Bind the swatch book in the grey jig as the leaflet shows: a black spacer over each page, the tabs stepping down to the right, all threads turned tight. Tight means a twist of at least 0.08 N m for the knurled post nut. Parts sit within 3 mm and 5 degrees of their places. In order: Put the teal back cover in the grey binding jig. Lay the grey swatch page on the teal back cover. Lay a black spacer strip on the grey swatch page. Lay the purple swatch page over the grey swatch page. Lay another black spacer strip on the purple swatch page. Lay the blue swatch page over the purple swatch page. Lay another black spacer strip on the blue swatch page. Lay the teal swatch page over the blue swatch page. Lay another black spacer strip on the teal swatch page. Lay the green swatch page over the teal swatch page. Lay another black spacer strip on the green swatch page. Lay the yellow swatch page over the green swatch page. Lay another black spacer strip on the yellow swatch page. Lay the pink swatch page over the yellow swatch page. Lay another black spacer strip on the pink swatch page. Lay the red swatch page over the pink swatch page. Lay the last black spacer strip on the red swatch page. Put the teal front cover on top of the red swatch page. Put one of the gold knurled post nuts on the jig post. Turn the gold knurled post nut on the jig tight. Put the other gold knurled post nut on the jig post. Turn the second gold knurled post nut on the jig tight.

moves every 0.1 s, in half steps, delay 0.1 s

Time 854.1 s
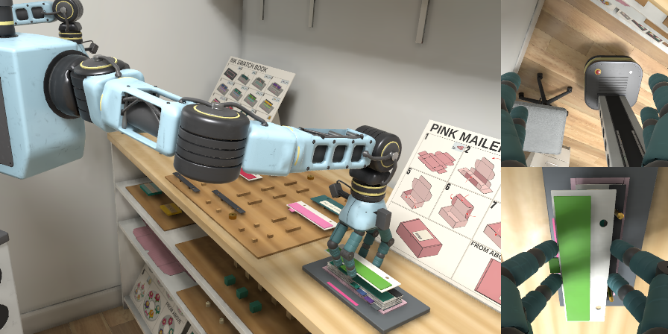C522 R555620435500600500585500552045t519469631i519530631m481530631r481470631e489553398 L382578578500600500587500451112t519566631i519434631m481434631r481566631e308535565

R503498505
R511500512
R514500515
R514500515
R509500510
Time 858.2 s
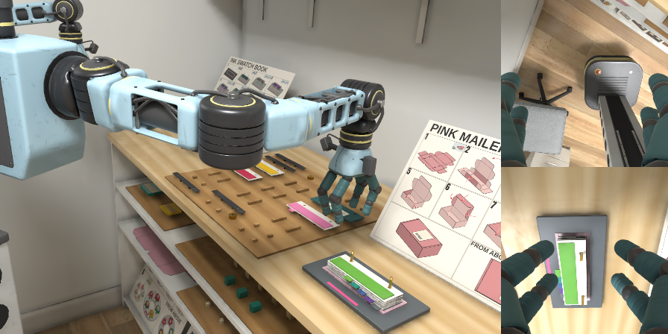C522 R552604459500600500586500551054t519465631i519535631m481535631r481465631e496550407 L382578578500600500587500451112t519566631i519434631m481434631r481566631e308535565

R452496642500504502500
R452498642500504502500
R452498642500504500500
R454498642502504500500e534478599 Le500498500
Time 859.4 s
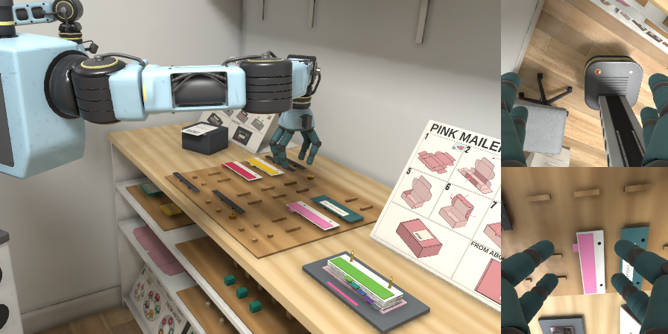C522 R532603525499600499589501545054t519465631i519535631m481535631r481465631e509543452 L382578578500600500587500451112t519566631i519434631m481434631r481566631e307535565

R472498577e482496575
R483498546
hold
hold
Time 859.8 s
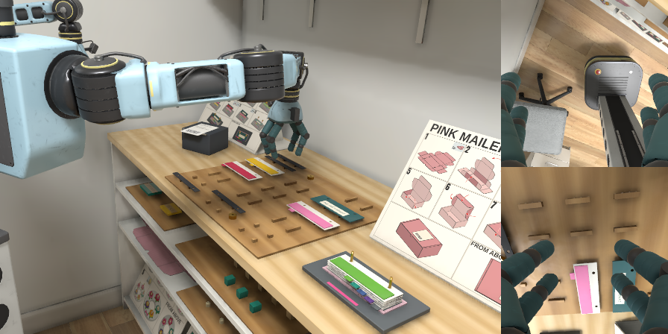C522 R527603539499600500590501545054t519465631i519535631m481535631r481465631e506542465 L382578578500600500587500451112t519566631i519434631m481434631r481566631e307534565

hold
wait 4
R499498496
hold
hold
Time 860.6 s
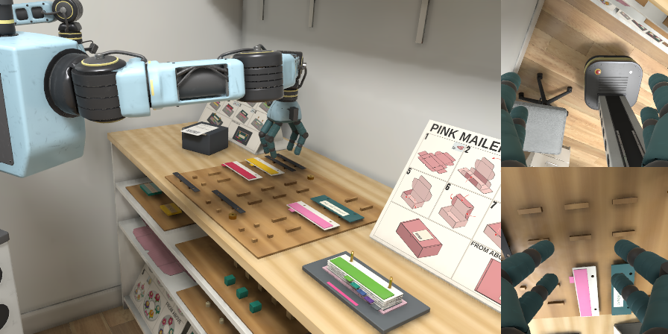C522 R527603540500600500590500545054t519465631i519535631m481535631r481465631e506542466 L382578578500600500587500451112t519566631i519434631m481434631r481566631e307534565

R500498498
hold
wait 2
B503500501
B511502504
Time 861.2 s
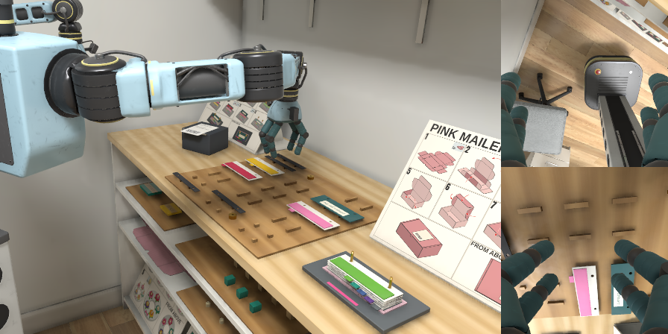C522 R527603540500600500590500545054t519465631i519535631m481535631r481465631e506542466 L382578578500600500587500451112t519566631i519434631m481434631r481566631e307534565

B522505507
B533508511
B542509513
B548511516
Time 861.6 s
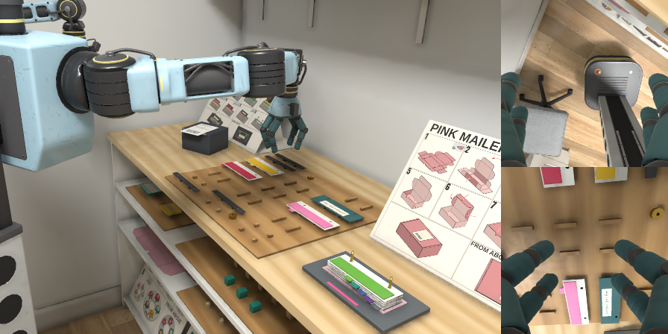C522 R528603553500600500588500547054t519465631i519535631m481535631r481465631e508542477 L382578587500600500589500454112t519566631i519434631m481434631r481566631e308534571

B551511516
B550511516
B546510515
B539509513
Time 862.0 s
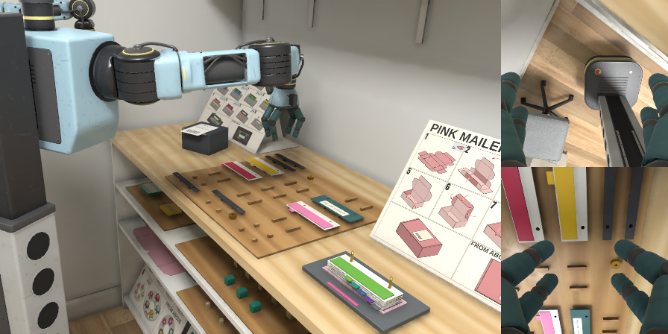C522 R529603582500600500586500551054t519465631i519535631m481535631r481465631e513542503 L382578609500600499591500458112t519566631i519434631m481434631r481566631e309534588

B530507510
B519504506
hold
hold
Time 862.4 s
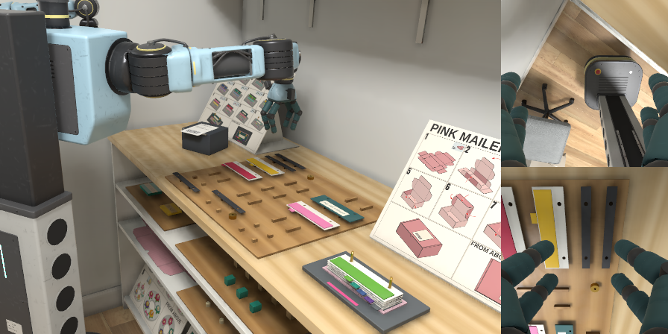C522 R529603597500600500585500553054t519465631i519535631m481535631r481465631e516542519 L382578620500600499592500460112t519566631i519434631m481434631r481566631e308534599

R500500492 B500500500
R501512496
R502532501
R502556501
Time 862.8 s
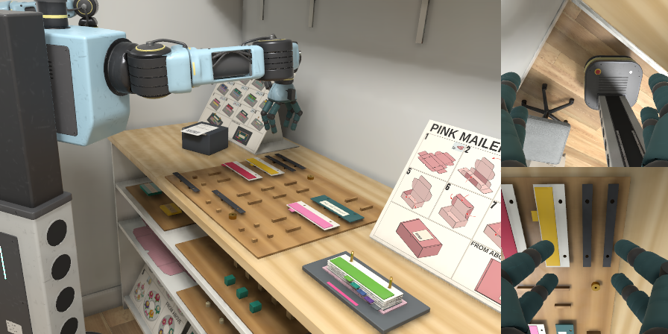C522 R529604595500600500585500553054t519465631i519535631m481535631r481465631e516542520 L382578619500600500592500460112t519566631i519434631m481434631r481566631e308534599

R501572498500502500500
R500574494
R499562496
R498540499
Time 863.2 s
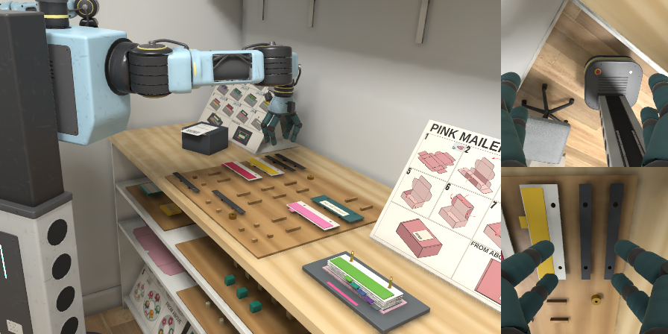C522 R530614596499600500585501552054t519465631i519535631m481535631r481465631e516546521 L382578619500600500592500460112t519566631i519434631m481434631r481566631e309534599

hold
R498508499
hold
hold
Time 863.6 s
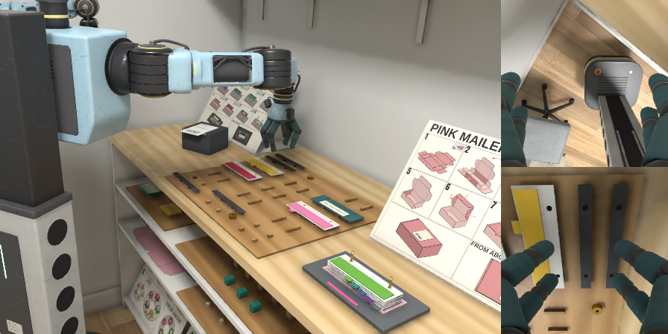C522 R530618596499600500585501552054t519465631i519535631m481535631r481465631e515548522 L382578620500600500592500460112t519566631i519434631m481434631r481566631e309534599

hold
R501508498t500506500i500494500m500494500r500506500
R501516496t500512500i500488500m500488500r500512500
R501524496t500512500i500488500m500488500r500512500
R501526496t500502500i500498500m500498500r500502499
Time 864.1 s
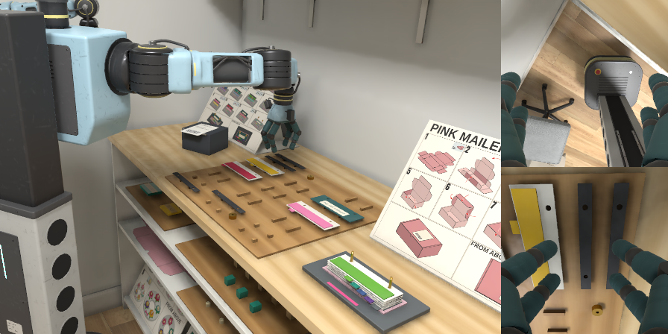C522 R530619596499600500585501552044t519470631i519531631m481531631r481469631e515549522 L382578620500600500592500460112t519566631i519434631m481434631r481566631e309534599

R501528496t500507498i500489497m500489497r500512497
R501530496t500503500i500496500m500496500r500505500
R501530496t500508498i500488497m500488497r500513497
R501530496t500501501i500500501m500500501r500500501
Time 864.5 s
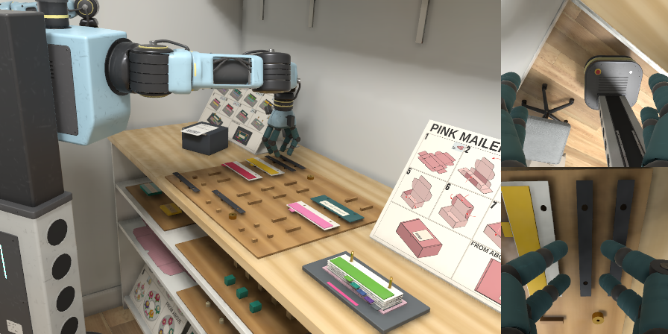C522 R530624595499600500585501552026t519479630i519521630m481521630r481480630e515551522 L382578619500600500592500460112t519566631i519434631m481434631r481566631e309534599

R501530496t500506499i500490497m500489497r500510497
R499528496t500498502i500504502m500503502r500496502
R500526498t500498501e494508510
R500524498i500506502m500506502e494506510
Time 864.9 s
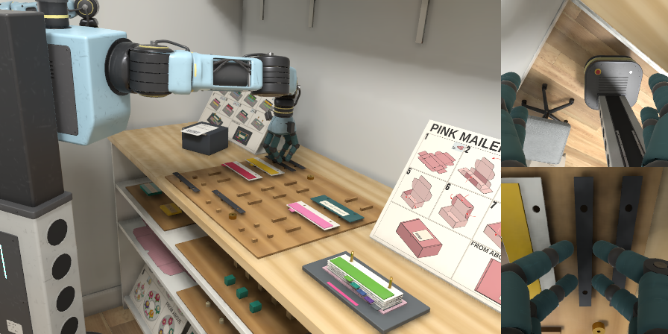C522 R531628595499600500585501552016t519483630i519515629m481514629r481486629e515553523 L382578619500600500592500460112t519566631i519434631m481434631r481566631e309534599

R500516498
hold
Rr500499500
hold
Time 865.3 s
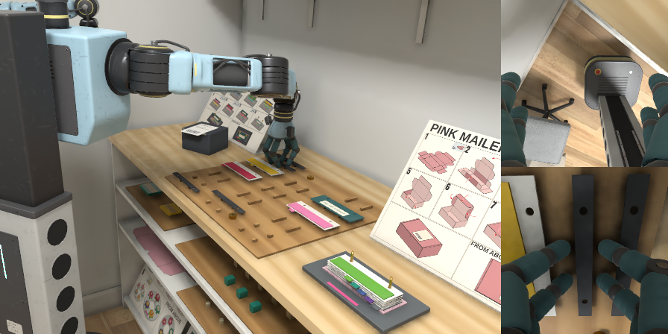C522 R531632595499600500585501552024t519480631i519520631m481520631r481480631e514553523 L382578620500600500592500460112t519566631i519434631m481434631r481566631e309534599

hold
Rt500505500i500495500m500495500r500506500
hold
Rt500505500i500495500m500495500
Rt500502499i500497499m500497499r500504499
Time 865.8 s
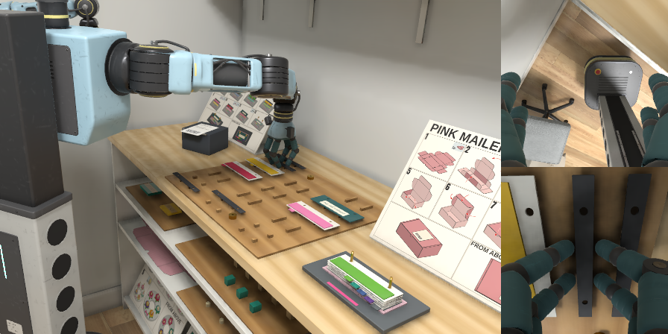C522 R531632595499600500585501552017t519484631i519517631m481516631r481484631e514553523 L382578620500600500592500460112t519566631i519434631m481434631r481566631e309534599

Rt500503499i500495498m500495498r500505498
Rt500503499m500495498r500506498
Ri500496499
hold
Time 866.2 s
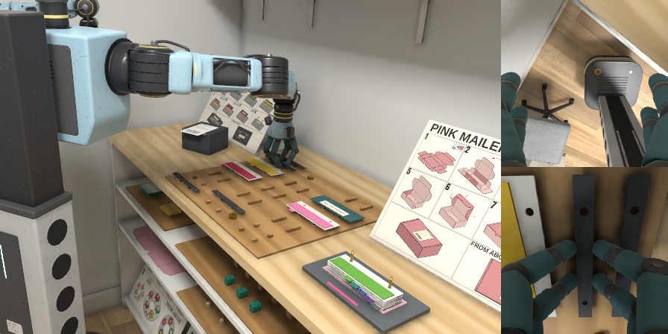C522 R531632595499600500585501552013t519486631i519515630m481515631r481486631e514553523 L382578619500600500592500460112t519566631i519434631m481434631r481566631e309534599

R500490498r500504499
R500472498
R500442492
R503410481
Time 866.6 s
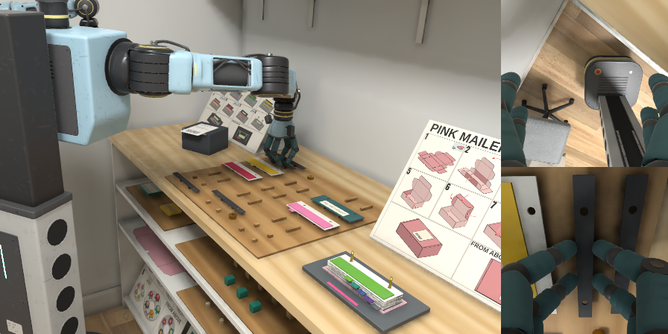C522 R531630595499600500585500552013t519486631i519515631m481515631r481486631e515553523 L382578620500600500592500460112t519566631i519434631m481434631r481566631e309534599

R508390461
R516382436
R525392411e525460407
R529408389e523470389
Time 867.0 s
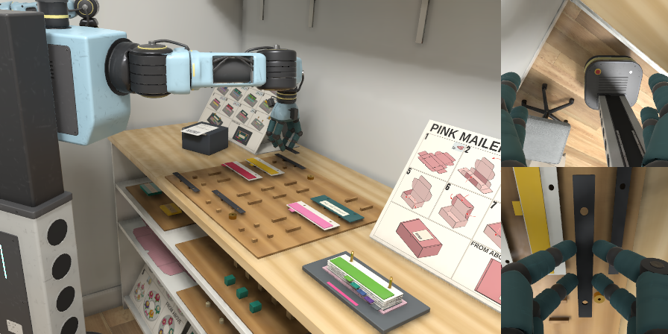C522 R532614589500600501585500552013t519486631i519515631m481515631r481486631e518547516 L382578620500600500592500460112t519566631i519434631m481434631r481566631e309534599

R533432372e517480380
R536458361
R537478354498500500500
R538490350
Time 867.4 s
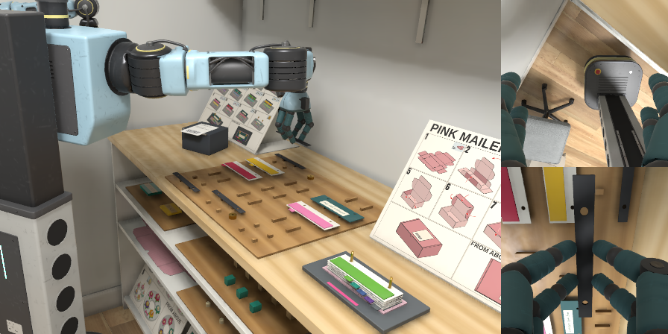C522 R538604570500600501585499552013t519486631i519515631m481515631r481486631e521543497 L382578619500600500592500460112t519566631i519434631m481434631r481566631e309534599

R537496348
R535498346
R533500347
R530500346
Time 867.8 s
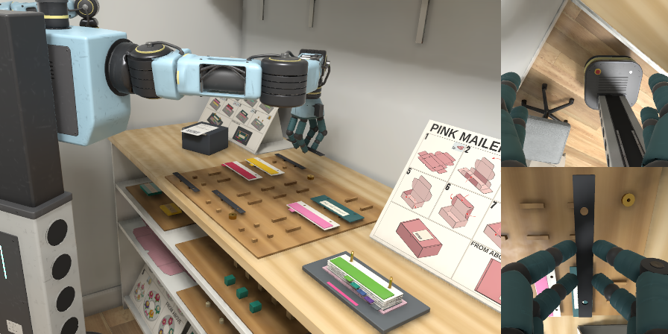C522 R544603547500600501585499552013t519486631i519515631m481515631r481486631e519546477 L382578619500600500592500460112t519566631i519434631m481434631r481566631e309534599

R530500346
R528500346
R528500344e439524408
R526500345e434524414
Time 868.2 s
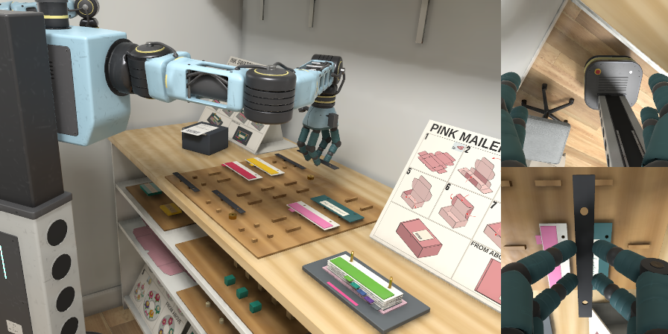C522 R549603524500600501585499552013t519486631i519515631m481515631r481486631e511549459 L382578619500600500592500460112t519566631i519434631m481434631r481566631e309534599

R524500345e432520420
R520500344e433520431
R518500345
R518498345
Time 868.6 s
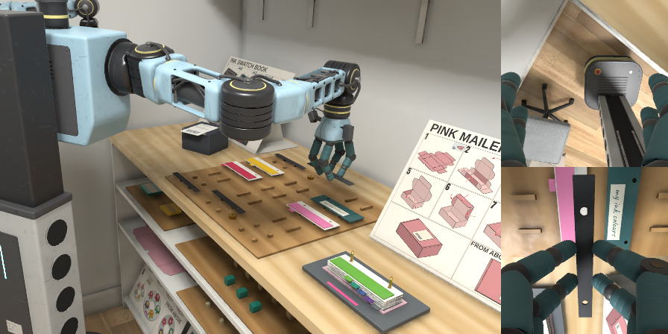C522 R553603501500600501585500552013t519486631i519515631m481515631r481486631e501553446 L382578619500600500592500460112t519566631i519434631m481434631r481566631e309534599

R518500345
R516498345
R513500344e448506466
R511500344500500500500
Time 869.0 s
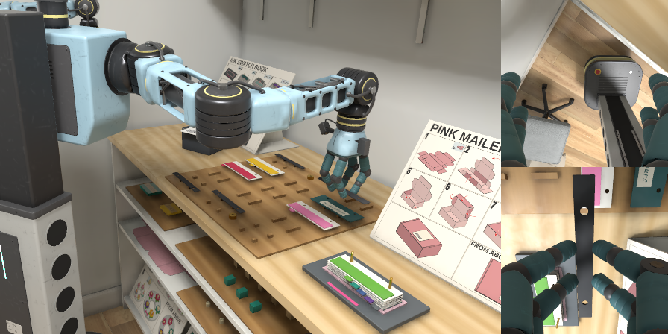C522 R556603477500600501585500552013t519486631i519515631m481515631r481486631e491554438 L382578619500600500592500460112t519566631i519434631m481434631r481566631e309534599

R511508344
R512518346
R510536355
R509556368
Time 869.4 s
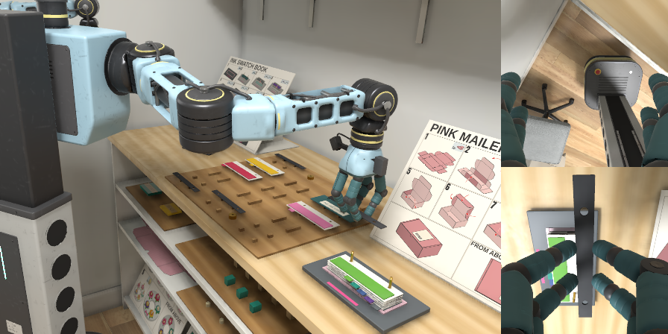C522 R558605454500600501585500552013t519486631i519515631m481515631r481486631e484555434 L382578619500600500592500460112t519566631i519434631m481434631r481566631e309534599

R505568393
R502570427
R500562461
R499546482
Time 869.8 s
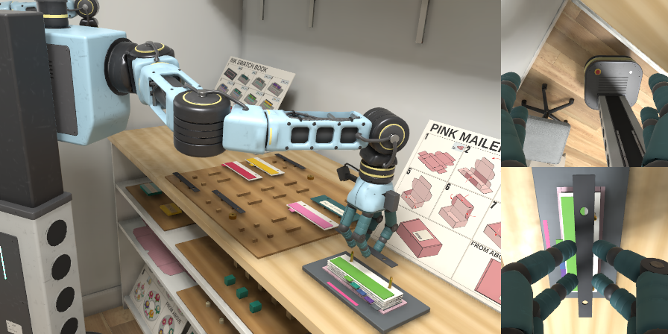C522 R559615438499600501585500552013t519486631i519515631m481515631r481486631e483556434 L382578619500600500592500460112t519566631i519434631m481434631r481566631e309534599

R499530494
hold
hold
R498502499
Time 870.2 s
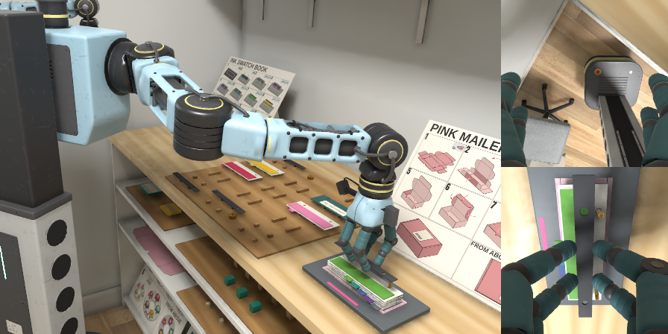C522 R559620437500600501585500552013t519486631i519515631m481515631r481486631e483558434 L382578619500600500592500460112t519566631i519434631m481434631r481566631e309534599

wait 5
R498498500
hold
hold
R505498503
R513500503
R517500504
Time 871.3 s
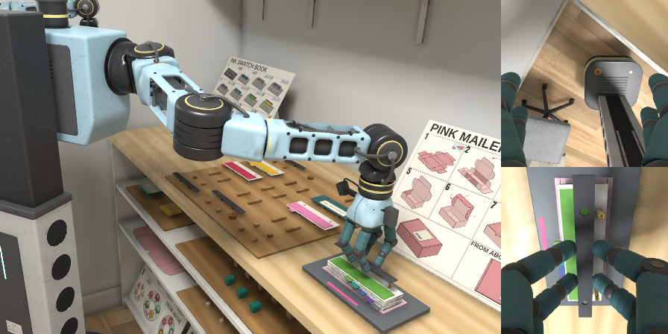C522 R559620437500600500585500552013t519486631i519515631m481515631r481486631e483558434 L382578619500600500592500460112t519566631i519434631m481434631r481566631e309534599

R519502503
hold
R509500502
R502500501
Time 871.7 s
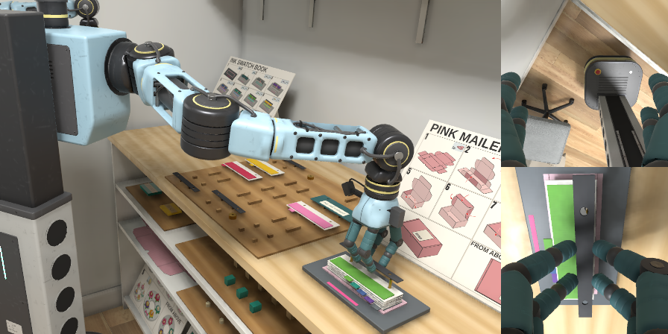C522 R562620437500600500585500552013t519486631i519515631m481515631r481486631e486558436 L382578619500600500592500460112t519566631i519434631m481434631r481566631e309534599

R500502500
R498504500
R498504499
R498506499
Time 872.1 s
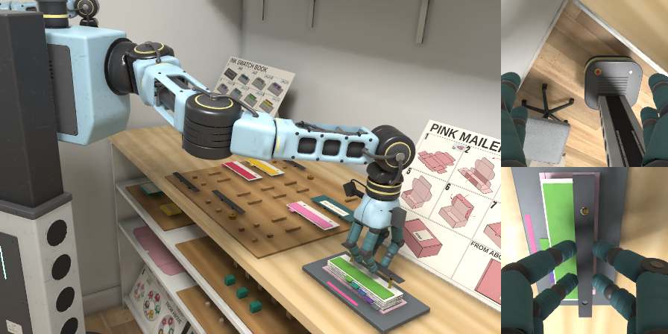C522 R562621438500600500585500552013t519486631i519515631m481515631r481486631e487558436 L382578619500600500592500460112t519566631i519434631m481434631r481566631e309534599

R498506499
hold
hold
hold
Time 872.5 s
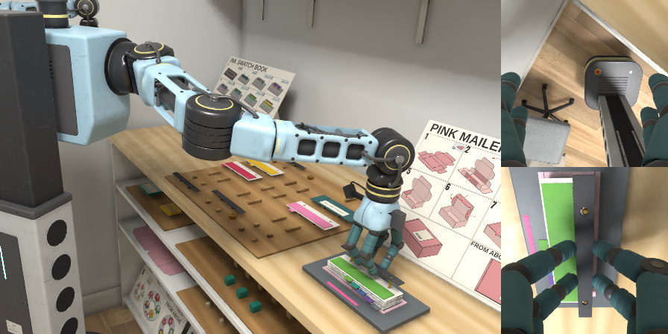C522 R562622438500600500585500552013t519486631i519515631m481515631r481486631e487558436 L382578619500600500592500460112t519566631i519434631m481434631r481566631e309534599

hold
R498508500
R500516498
R500516498
hold
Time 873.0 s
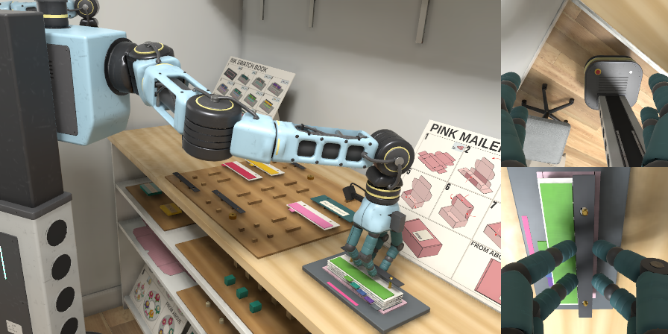C522 R563623438500600500585500552013t519486631i519515631m481515630r481486631e487559436 L382578619500600500592500460112t519566631i519434631m481434631r481566631e309534599

hold
hold
Rt500503499m500497500r500505498
hold
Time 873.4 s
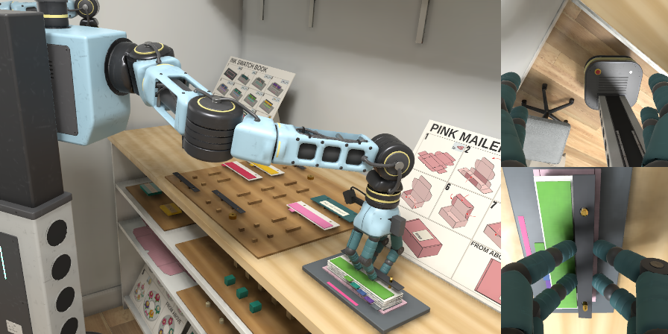C522 R563625437500600500585500552013t519486631i519515631m481515630r481486631e487559437 L382578619500600500592500460112t519566631i519434631m481434631r481566631e309534599

Rt500502499i500497499r500504498
Rt500501500i500499500m500499499r500501500
R498496500t500498500i500501500m500500499r500498500
R498494500t500496500i500503500m500503499r500496500
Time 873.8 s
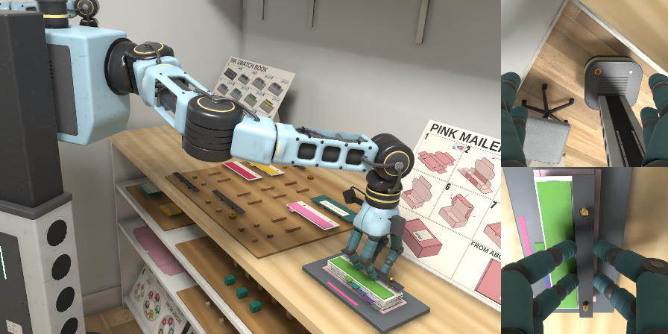C522 R563624437500600500585500552013t519486630i519515631m481516631r481486631e487559437 L382578619500600500592500460112t519566631i519434631m481434631r481566631e309534599

R498490500t500494500i500505500m500505500r500494500
R498476499t500484500i500516500m500516500r500483500e498500499
R496458501t500483500i500518500m500517500r500481500
R494432516t500486500m500514500r500485500
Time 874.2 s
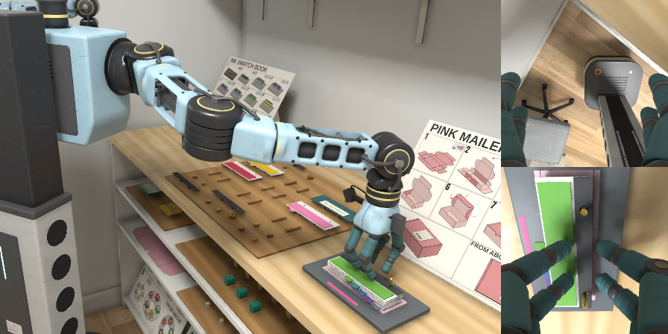C522 R563623438500600500585500552027t519478631i519521631m481521631r481479631e487559436 L382578619500600500592500460112t519566631i519434631m481434631r481566631e309534599

R489412538
R483408569
R477416597
R471436619
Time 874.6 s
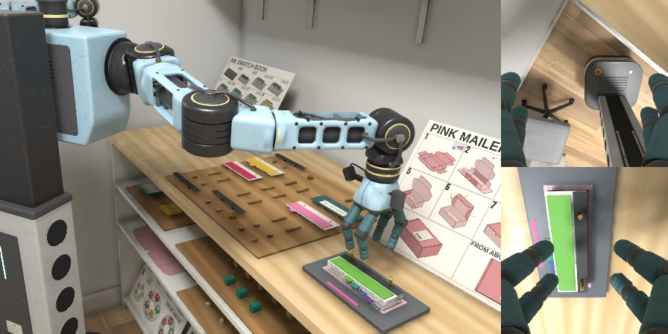C522 R562612442500600500585500552054t519465631i519535631m481534631r481465631e486556435 L382578619500600500592500460112t519566631i519434631m481434631r481566631e309534599

R469454634m500501500e505498503
R466474641e517504510
R465486645e524504514
R463494646e532506521
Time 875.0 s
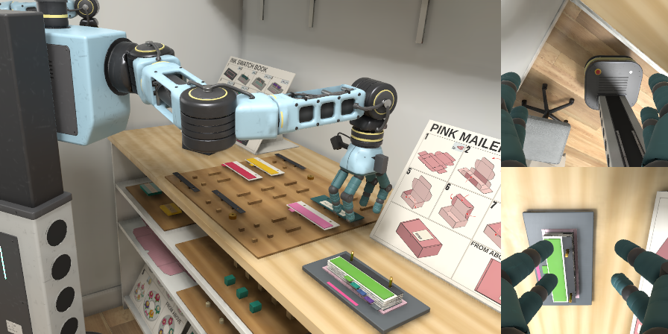C522 R558604461500600500585500552055t519464631i519535631m481535631r481465631e486554435 L382578619500600500592500460112t519566631i519434631m481434631r481566631e309534599

R461496646
R459498647
R459498647
R457498647
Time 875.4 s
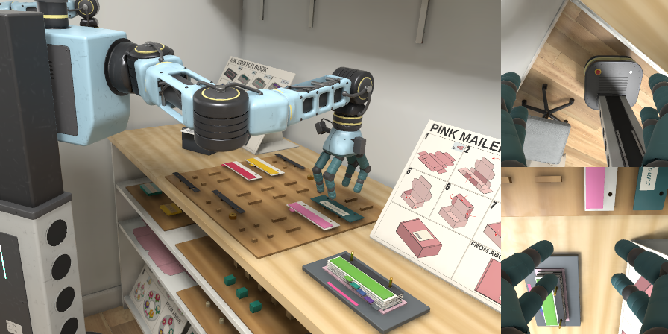C522 R553603483500600500585500552055t519464631i519535631m481535631r481465631e491555438 L382578619500600500592500460112t519566631i519434631m481434631r481566631e309534599

R457500645
R455500646e563490558
R453500644e565490568
R453498644500500500500e565490574
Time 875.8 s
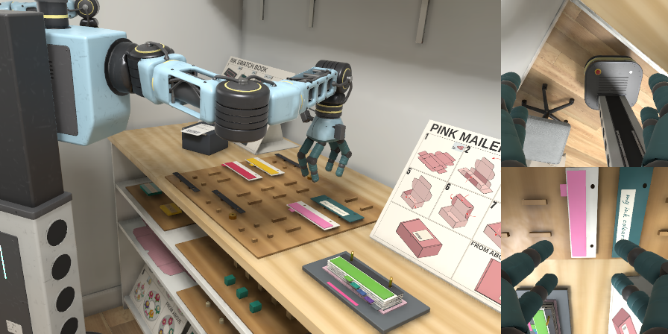C522 R547603506500600500585500552055t519464631i519535631m481535631r481465631e500553445 L382578619500600500592500460112t519566631i519434631m481434631r481566631e309534599

R450498643
R450498643
R448498642
R448498642
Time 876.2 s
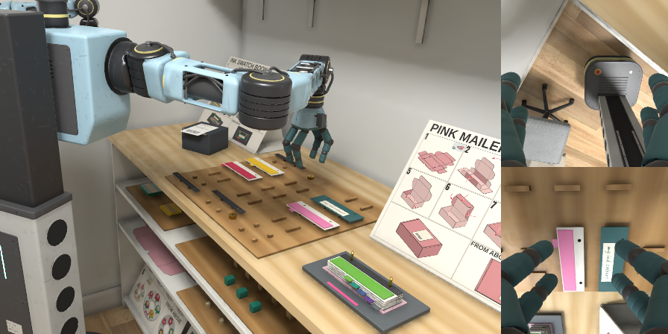C522 R540603528500600499585500552055t519464631i519535631m481535631r481465631e510550458 L382578619500600500592500460112t519566631i519434631m481434631r481566631e309534599

R445500640
R443500641
R443500641
R441504641
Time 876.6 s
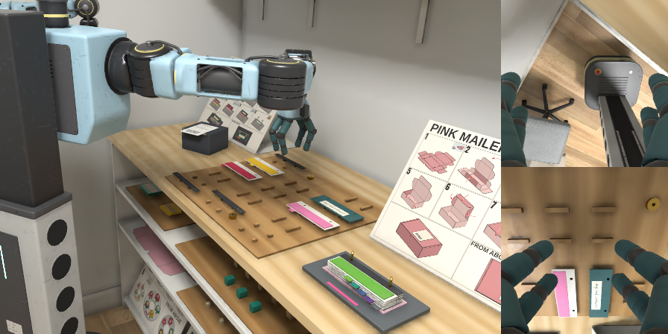C522 R532603550500600499585500552055t519464631i519535631m481535631r481465631e518546475 L382578619500600500592500460112t519566631i519434631m481434631r481566631e309534599

R441510639
R442526637
R444544628
R452566610
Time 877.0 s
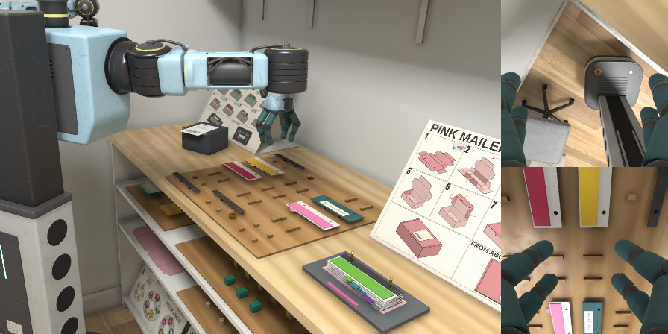C522 R524604571500600499585501552055t519464631i519535631m481535631r481465631e521543495 L382578619500600500592500460112t519566631i519434631m481434631r481566631e309534599

R461582589e482518598
R473582556e483520569
R485570531
R495546512
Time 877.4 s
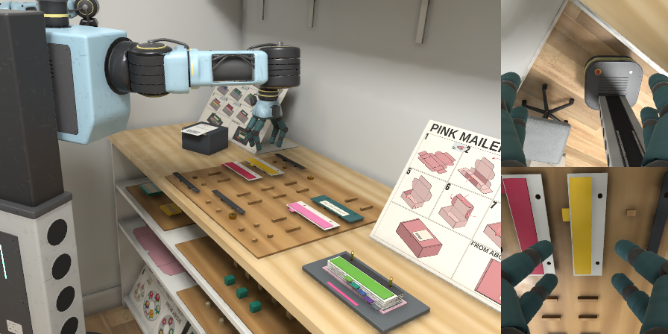C522 R518615586499600499585501552055t519464631i519535631m481535631r481465631e519545511 L382578620500600500592500460112t519566631i519434631m481434631r481566631e309534599

hold
hold
hold
hold
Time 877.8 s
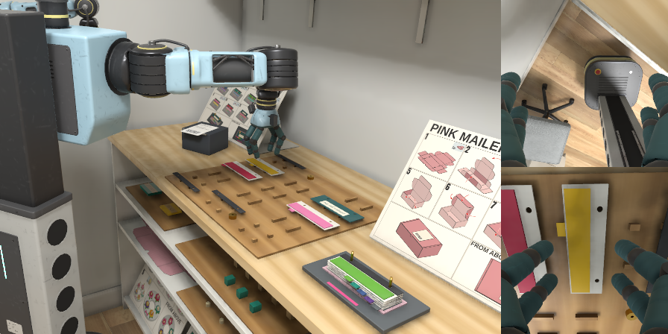C522 R517621588500600500585500552055t519464631i519535631m481535631r481465631e518547514 L382578619500600500592500460112t519566631i519434631m481434631r481566631e309534599

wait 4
R499498496
hold
hold
hold
R504512493
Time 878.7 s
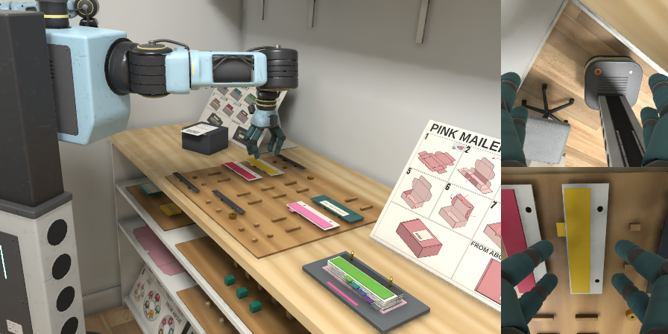C522 R517621588500600500585500552055t519464631i519535631m481535631r481465631e518547513 L382578619500600500592500460112t519566631i519434631m481434631r481566631e309534599

R507528486
R511544481
R511552481
R509548485
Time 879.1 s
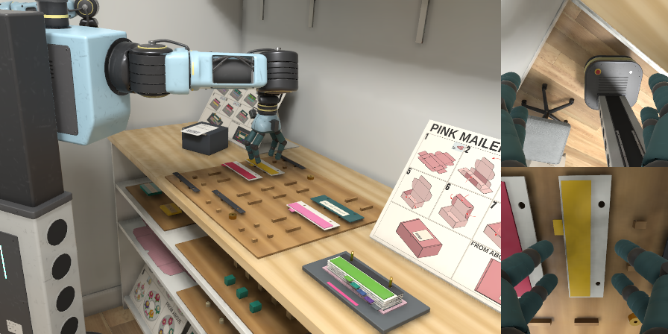C522 R518625586500600500585500552055t519464631i519535631m481535631r481465631e519548513 L382578620500600500592500460112t519566631i519434631m481434631r481566631e309534599

R506538490
R501524496
hold
hold
